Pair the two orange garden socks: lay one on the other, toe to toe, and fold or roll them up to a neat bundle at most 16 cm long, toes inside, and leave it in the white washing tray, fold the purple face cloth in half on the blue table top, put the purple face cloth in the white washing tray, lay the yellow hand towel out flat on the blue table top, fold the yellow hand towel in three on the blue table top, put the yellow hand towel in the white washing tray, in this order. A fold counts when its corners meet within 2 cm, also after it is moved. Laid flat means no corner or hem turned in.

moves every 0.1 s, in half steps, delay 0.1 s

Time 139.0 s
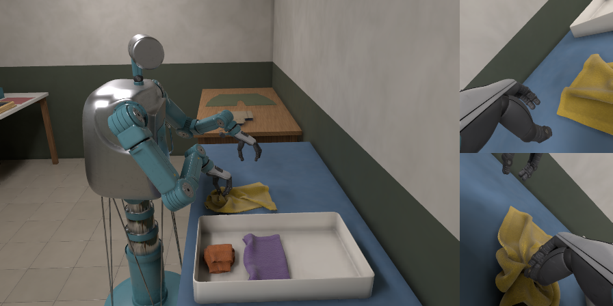C522 R491688604504600500600496502002t519534625i522552625m508549625e454652531 L522668652507600499401507515050t515486624i521420626m504421625e443644703

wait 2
Rt500531487i498483492m497490495 Lt500495500i500505500m500505500
Rt498515494i499496497m497501498
Rt497497499i500513501m498515500 Lt500495500i500505500m500505500
Rt497490500i501516500m499516500 Lt501500500i500501500m500501500
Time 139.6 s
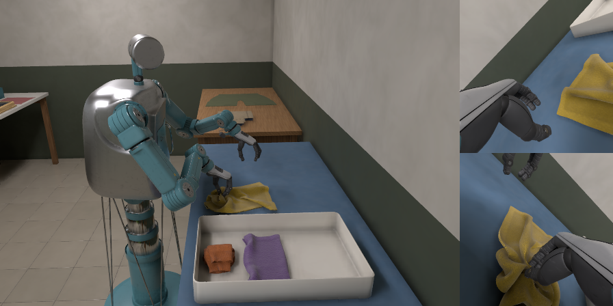C522 R491688604504600500600496502002t518534625i520553625m505549625e454652531 L522668652507600499401507515043t515482625i521424626m504424625e443644703

Rt497487500i501515500m499518500 Lt501495499i500504499m500502499
Rt499491500i500508500m499510500 Lt500499500i500502500m500502500
Rt500497500i500502500m500504500 Lt500497500i500503500
Ri500499500 Lt500492499i500506499m500503500
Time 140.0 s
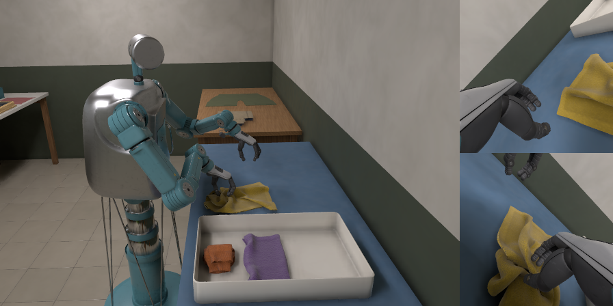C522 R491688604503600500600497502031t515524624i521570625m504569625e454652531 L522668652507600499401507515036t516479624i521428625m504427625e443644703

Rt500501500 Lt500498500i500501500m500501500
Rt500501500 Lt500502500i500498500
Lm500499500
Rm500501500
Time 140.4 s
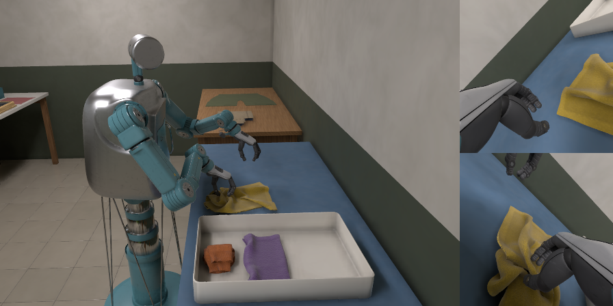C522 R491688604503600500600497502030t515524624i521569625m504570625e454652531 L522668652507600499401507515031t515476624i521430625m504429625e443644703

R500488500t500504499i500497499m500499500 L504504498500496500500
R500464500t501508499i500495499m500498500 L509512494500490503500
R516450495t500499500i500501500m500500501 L513518490500482503500
R544450485499498502500 L518524486500474503500
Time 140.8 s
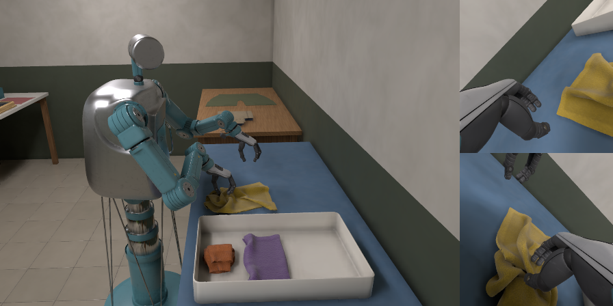C522 R491685604504600500600496502025t515528624i521567624m504569625e455651531 L522669651506600499401506512035t515478624i521428625m504428625e443645701

R571464476i500503501m500501500 L521528486501472506500
R587484471500498503500e532468477 L520526487501474506500
R592498467500498503500e531468476 L517524488500476503500
R595502467500496503500e527470480 L517524488500476503500
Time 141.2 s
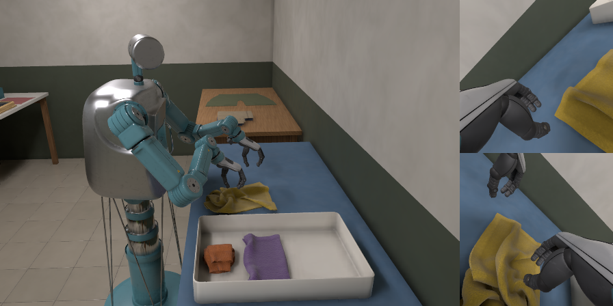C522 R504678599502600500600498503030t515525624i521570625m504570625e461646529 L526674649503600500400503493035t515478624i521428625m504428625e447648692

R594506468500496503500e524474488 L517524488500476503500
R594512468500498503500e525474494 L518522489500476503500
R591520469500498503500 L518524489498476503500
R591524469500498503500 L518524489498476503500
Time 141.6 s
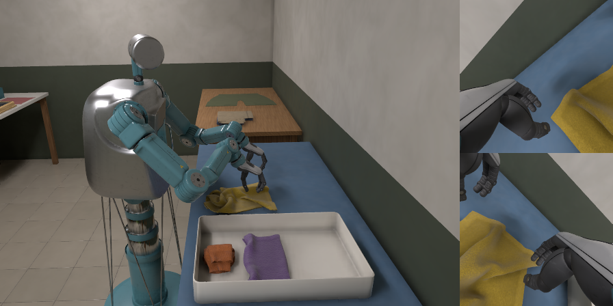C522 R525679592499600500600501505030t515524624i521569625m504570625e467640526 L530679646500600500403501475035t515478624i521428625m504428625e450650684

R580524473 L516522489500478503500
R567522478500498500500 L512518491500482503500
R544516485500498500500 L508512493499488502500
R519506494
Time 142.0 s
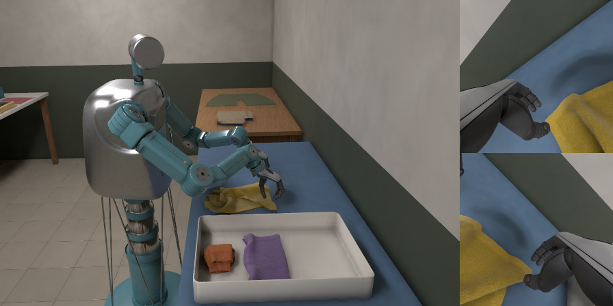C522 R542684586497600500600503506030t515524624i521569625m504570625e471636529 L533684644498600499408498460035t515478624i521428625m504428625e453650676

L500502500
hold
hold
R500514500499500502500 L500514500
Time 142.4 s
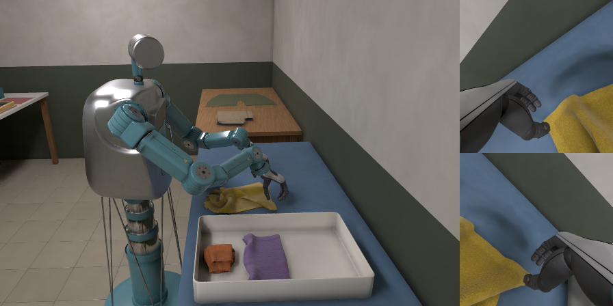C522 R544685586497600500600503507030t515524624i521569625m504570625e472635529 L534685643498600499409497458035t515478624i521428625m504428625e453650675

R502528501499500504500 L500528500
R502536501501500506500 L500536500
R503536502499500504500 L502536501
R502534501499500504500 L500534500
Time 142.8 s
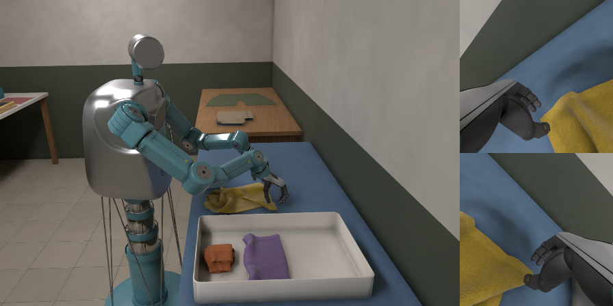C522 R545690586495600500600505507030t515524624i521569625m504570625e472636531 L534690644498600499409497458035t515478624i521428625m504428625e452651675

R502530501 L500532500
R502520501500500503500 L500520500
hold
L500506500
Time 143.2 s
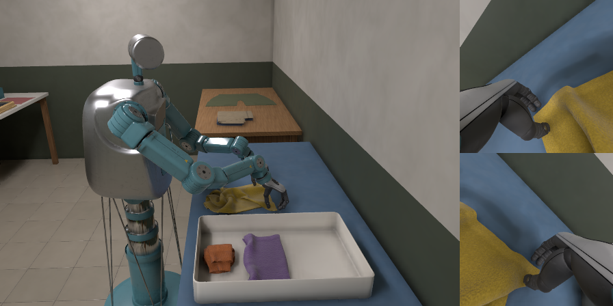C522 R545695586492600500599508507031t515524624i521569625m504570625e471637534 L534695643498600499409497458035t515478624i521428625m504428625e451652674

Rt501501501
R498504499t501502501i500497500m500498500 Lt501498500i500502500m500503500
R497504498t501505500i500495500m500495500 L497504500t501496500i500504500m500505500
R494506498t501506500i500495500 L496504499
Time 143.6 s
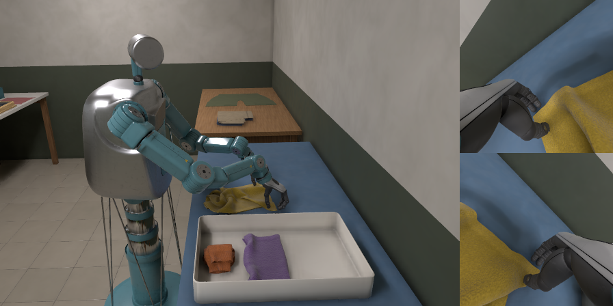C522 R545695586492600500599508507028t515525625i521568625m504569625e472637534 L534695643498600499409497458033t514478624i521429625m504430625e451652674

R494506498t500506500i500495500m500495500 L494504498t501496500i500504500m500505500
R494504498t500505500i500495500m500495500 L494504498i500504500m500505500
R494506498t501505500i500494500m500495500 L496504499t501497500i500504500m500505500
R494506498t501506500i500494500m500495500 L496504499i500504500m500505500
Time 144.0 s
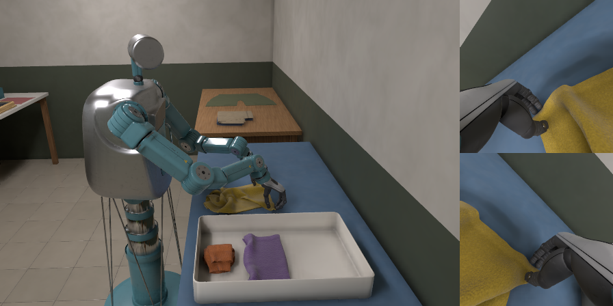C522 R543695586492600500599508507017t515530625i521561626m504562625e471637533 L532695643498600499409497458023t515473624i521434625m504436625e450652674

R493506500t500506500i500494500m500495500 L494504498t501498501i500504500m500505500
R493506500t500506500i500494500m500495500 L494504498t500498501i500504500m500505500
R494506498t501507500i500494500m500495500 L492506497t500498501i500504500m500505500
R494508498t501507499i500493499m500495500 L492506497t501497500i500504500m500505500
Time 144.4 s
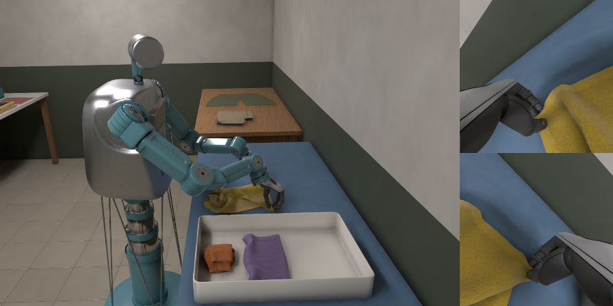C522 R542695586492600500599508507005t514535625i521554626m504556626e470638532 L531695642498600499409498458011t514468624i521440625m504443625e449653674

Rt501503499i500493498m500494499 L494506498t501497500i500504500m500505500
R497508498m500493499 L496506499t501497501i500505500m500505500
Ri499497499m500493499 Li500505500m500506500
Rt501505499m500498499 Lt501497501i500505500m500506500
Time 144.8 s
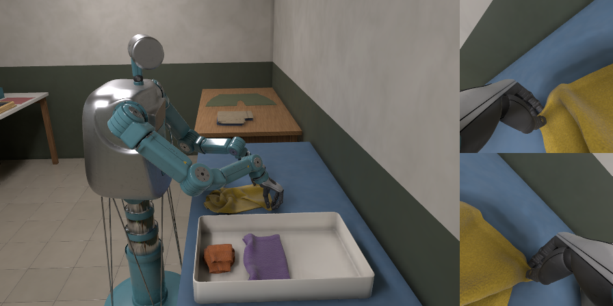C522 R542695586492600500599508507003t514534625i522551626m504552626e470638532 L530695642498600499409498458004t514464624i521444626m504447626e449653674

Rt501511497i499494498m500497498 L499506502t501495500i500506500m500506499
R497504498t502518495i499489496m500495497 L497504500t501493500i500507499m500504498
R494486498500502500500t503521493i499487495m501494497e503494490 L494486501500508500500t501496499m500504498
R492466497500506500500e506490485 L490464500500518500500t501489497i499508497m501507497
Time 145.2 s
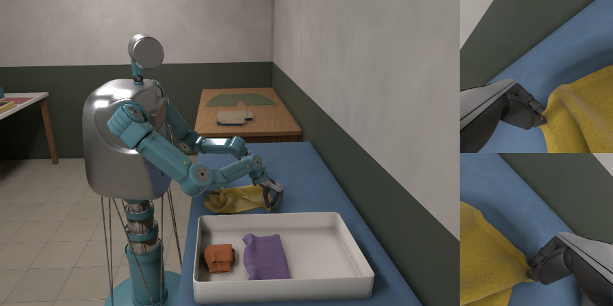C522 R542695586492600500599508507001t514535625i522550626m504552626e470638532 L530695642498600499409498459001t515464626i522447627m504449627e449653674

R491450498500508500500t502521493m501493496 L490448500500524500500t501483494i498511496m501509496
R490450500500506500500t502521493i497488495 L492450501500522500500t502478492i498514494m501509495e506486532
R494468501500504500500 L494468501500514500500e506488522
R500488500
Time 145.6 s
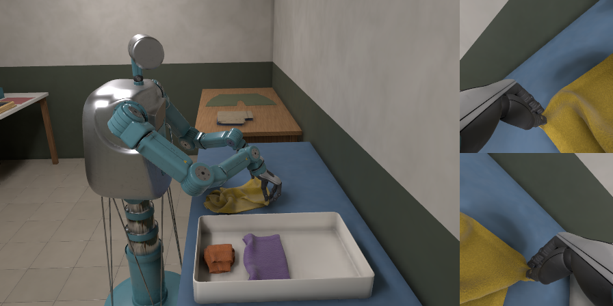C522 R540685586492600500600508502001t514535625i522550626m505552626e471636529 L528685642498600499404498473000t515464626i521448626m504450627e449652680

L500500500
hold
hold
hold
R498476493499500492500 L505474496503504492500
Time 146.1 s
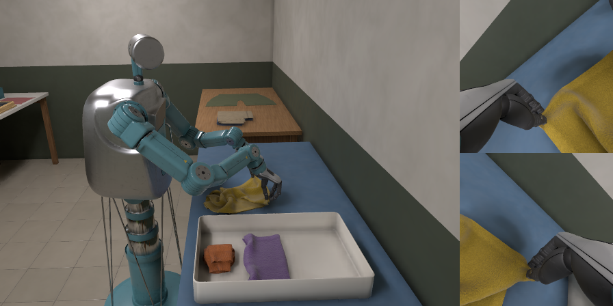C522 R540684586492600500600508502001t514535625i521551626m505552626e471635529 L528685642498600499403498474000t515463625i521448626m505450627e449651681

R497446488500500480500 L510446490505508484500
R494422481502500471500 L514422485505512476500
R494408478500500467500 L516408482504514471500
R497400478499500464500 L518400483507516468500
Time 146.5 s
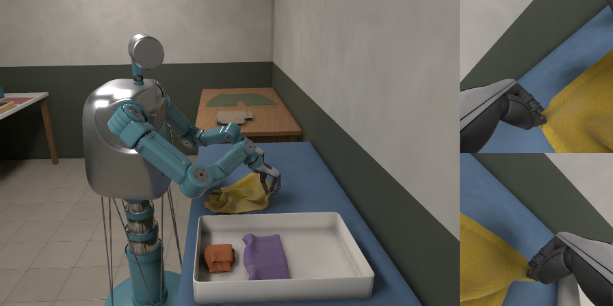C522 R540674583505600500600495502001t514536625i521551626m505552626e470635523 L531675640508600502403509479000t515463625i521448626m505450627e451650682

R498400479502500464500e497484458 L521398486505514466500
R506402479502500464500e500480463 L528400486504514468500
R514402481501500466500e505478474 L535402486503514470500
R528406483500500467500e508476483 L543406490503510470500
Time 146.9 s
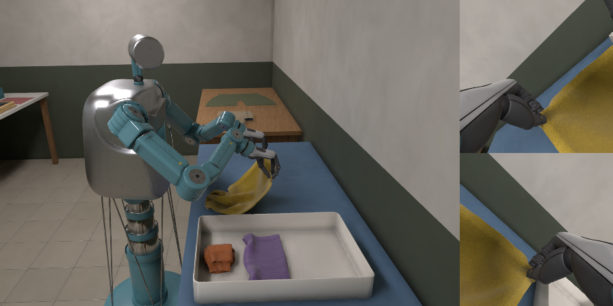C522 R541653579531595501595469502001t514536625i521551626m505553626e469632514 L536653637532595503406533491000t516463625i521447626m505450627e455647684

R541410486500500470500e513474490 L550410493500508470500
R550416490500500473500e518474499 L561414496500506473500
R560420493500500473500e521474506 L567420501502506474500
R571424496501500476500e523472512 L573424503501504476500
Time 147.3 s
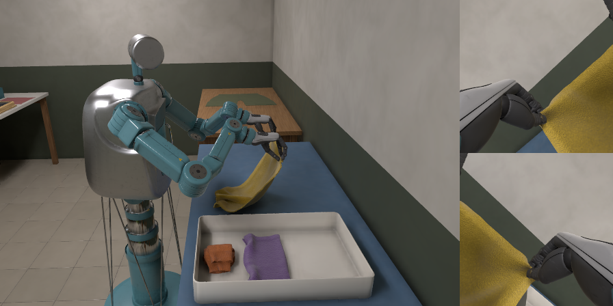C522 R549633576552586501586448502001t514536625i521551626m505553626e472627512 L548633635552586502414552497000t516463625i521447626m505450627e462640684

R575428497500500477500e526470519 L576428505500502477500
R577430498501500478500e526468522 L579430505500500477500
R578432499501500478500e525468526 L579432505500500477500
R581432499501500478500e526466529 L579432505500500480500
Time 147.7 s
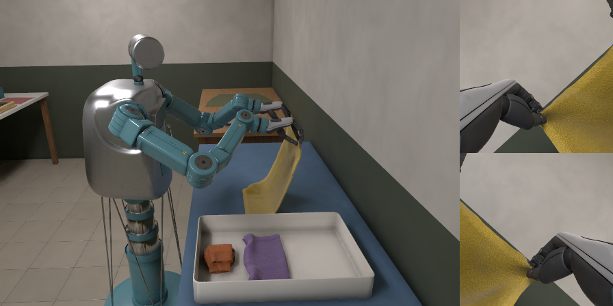C522 R565617575565576501576435501001t514536625i521551626m505553626e477620515 L564617636565576501424565499000t516462625i521447626m505450627e470632681

R581432499501500478500 L579430505500500480500
R581432499501500478500 L581430506500500477500
R580432497501500478500 L581432506500500477500
R578432499500500477500 L579434505500500477500
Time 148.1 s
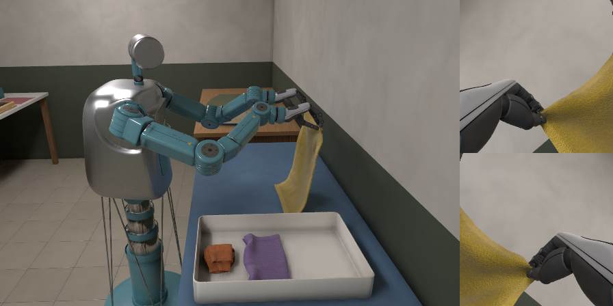C522 R583601574576565501565424501001t514536625i521551626m505553626e483612523 L582601637576565501435576499000t516462625i521447626m505450627e477622675

R578434499500500477500 L578434506501500478500
R568442499500500483500 L566444505500500483500
R551456499501500486500 L550456503500500487500
R527476500 L529476502499500492500
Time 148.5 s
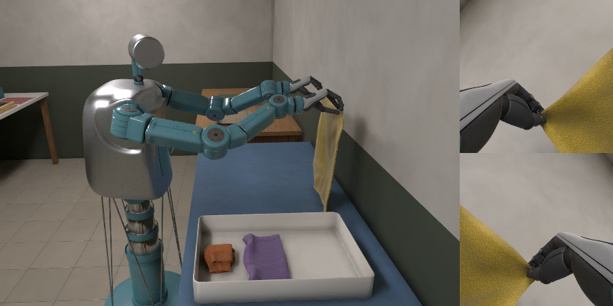C522 R600587574585553501553415501001t514536625i521551626m505553626e487603535 L599587638585553502447585499000t516462625i521447626m505450627e484609666

L510492500
hold
hold
hold
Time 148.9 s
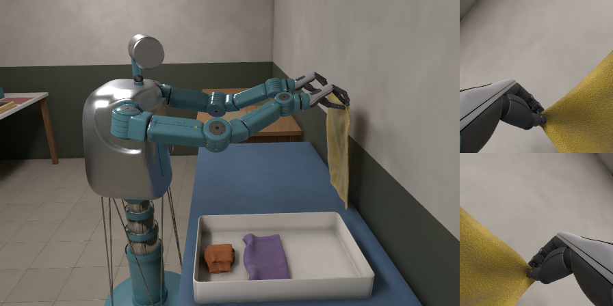C522 R604584574587550502550413501001t514536625i521551626m505553626e488600539 L602584638586550501450586499000t516462625i521447626m505450627e485604663

hold
hold
hold
hold
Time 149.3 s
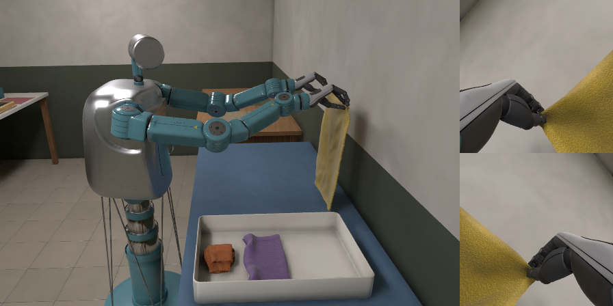C522 R604584574587550501550413501001t514536625i521551626m505553626e488600539 L602584638586550501450586499000t516462625i521447626m505450627e485604663

hold
hold
hold
hold
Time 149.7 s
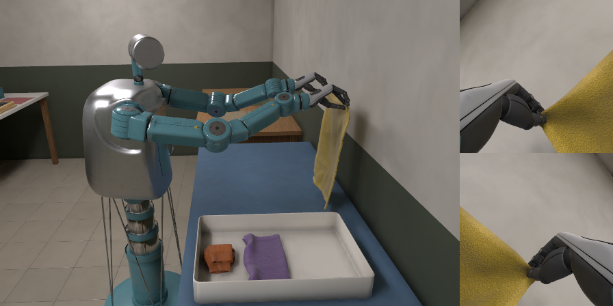C522 R604584574587550501550413501001t514536625i521551626m505553626e488600539 L602584638586550501450586499000t516462625i521447626m505450627e485604663

hold
hold
hold
hold
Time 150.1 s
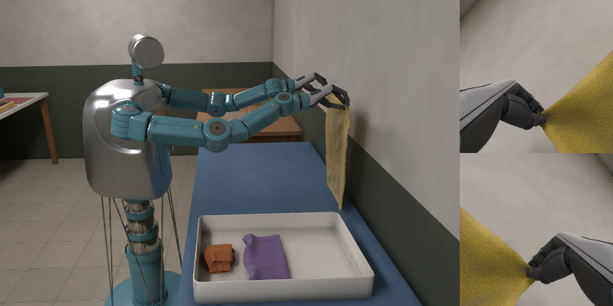C522 R604584574587550501550413501001t514536625i521551626m505553626e488600539 L602584638586550501450586499000t516462625i521447626m505450627e485604663

hold
hold
hold
hold
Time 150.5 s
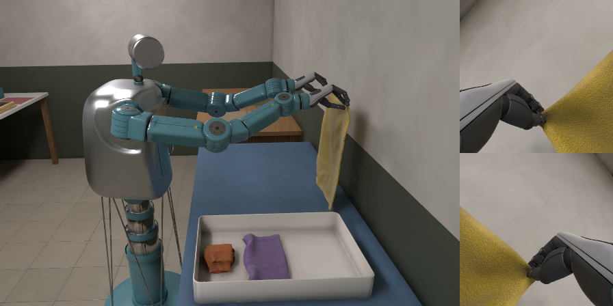C522 R604584574587550501550413501001t514536625i521551626m505553626e488600539 L602584638586550501450586499000t516462625i521447626m505450627e485604663

hold
hold
hold
hold
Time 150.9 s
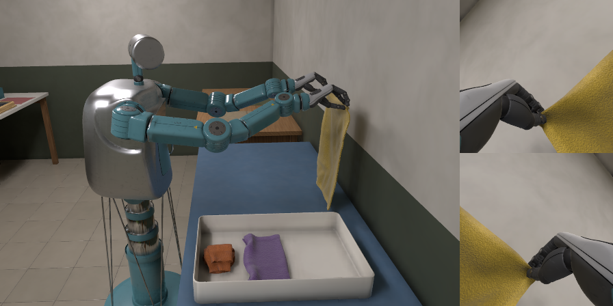C522 R604584574587550501550413501001t514536625i521551626m505553626e488600539 L602584638586550501450586499000t516462625i521447626m505450627e485604663

hold
hold
R486522499500500503500 L486522499500500503500e494522518
R468546499500500507500e490534463 L468546499501500506500e488548533
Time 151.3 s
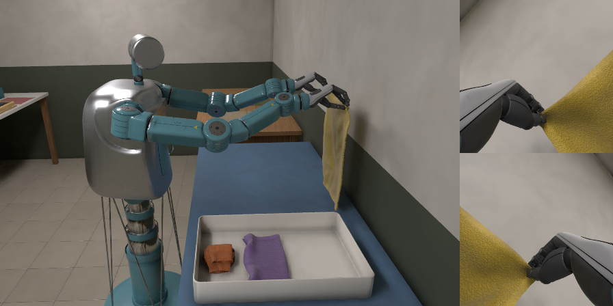C522 R604584574587550501550413501001t514536625i521551626m505553626e488600539 L602584638586550501450586499000t516462625i521447626m505450627e485604663

R450556497499500512500 L447556500500500510500
R431550498499500514500 L431550498499500514500
R414540498501500516500 L416540499500500517500
R407534497501500518500e476532442 L407534497500500520500
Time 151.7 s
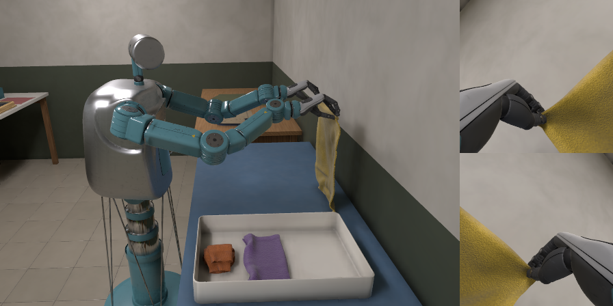C522 R593594574583556501556417501001t514536625i521551626m505553626e485609529 L592594638583556501444583499000t516462625i521447626m505450627e481616671

R408542499500500520500e475526446 L407542497500500520500
R413556499498500519500 L413554499500500517500
R418568499500500517500 L418568499500500517500
R421574498500500517500 L421576498500500517500e458546529
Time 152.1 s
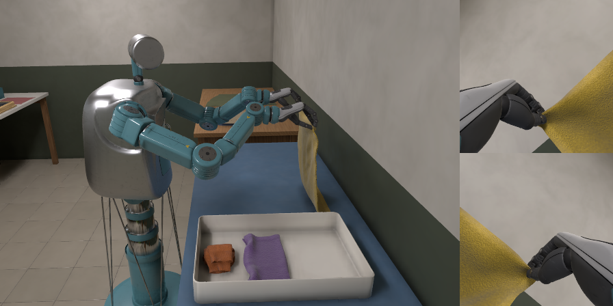C522 R573604574575566501566425501001t514536625i521551626m505553626e480616517 L572604637575566501434575499000t516462625i521447626m505450627e473627680

R422578497500500517500 L421578498500500517500
R421578498500500517500 L423578499500500517500
R424578498500500517500e466532475 L423578499501500518500
R424578498500500517500e467530478 L423578499501498518500
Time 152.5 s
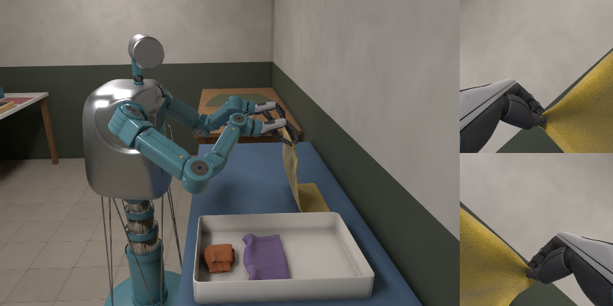C522 R556621573566575501575434502001t514536625i521551626m505553626e472625511 L555621637566575501425566499000t516462625i521447626m505450627e464638685

R423578499500502517500e464532481 L423580499500498517500
R423580499500502517500e463532482 L424580498500500517500
R423578499500500517500 L424578501500500517500
R424578498500500517500 L424578498500500517500
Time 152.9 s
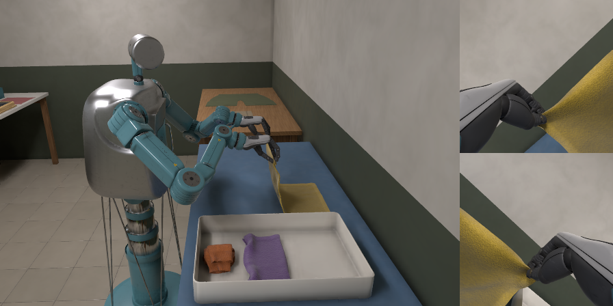C522 R539638573557582501582443501001t514536625i521551626m505553626e464632506 L538638637557582501418557499000t516463625i521447626m505450627e452646689

R424576498500500517500 L424576498500500517500e444524518
R422576497500500517500 L424576498500500517500e444520518
R423576499500500517500 L423576499501500516500e441520515
R424574498500500517500 L421576498501500516500e438518513
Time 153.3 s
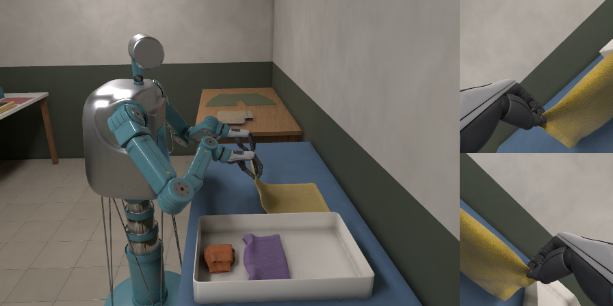C522 R522655573546589501589454502001t514536625i521551626m505553626e455639503 L521655637546589501411546499000t516463625i521447626m505450627e440652693

R424574498498500516500 L423574499500500517500e438514513
R421576498499500514500 L424574498498498516500e439510511
R423576499501500516500 L424576498501500516500
R424574498500500517500 L424574498501500516500
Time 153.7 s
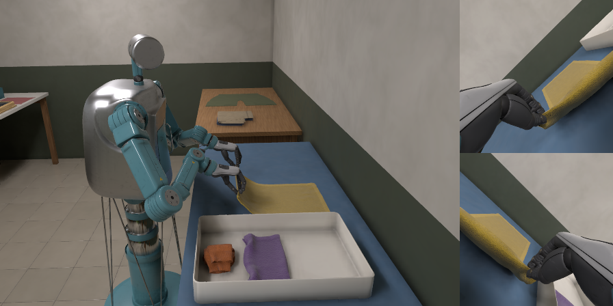C522 R505671572536593501593464502001t514536625i521551626m505553626e445644501 L504671636536593500407536498000t516463625i521448626m505450627e426655696

R428568499500500517500e462512494 L428566499500500517500
R436558499499500514500e469510494 L436558499501500516500
R444546498499500514500e475508496 L443548499500500513500
R451538498499500514500e477506498 L450540500500500513500
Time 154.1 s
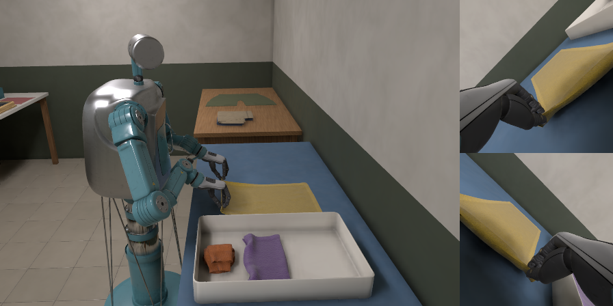C522 R489686572525597501597475502001t514536625i521551626m505553626e437647499 L488685636525597501403525498000t516463625i521448626m505450626e414655698

R456532499499500512500e478504499 L456532499499500512500
R463528500500500510500e483504500 L463528500499500512500
R477518500e491504498 L477518500
L493506500
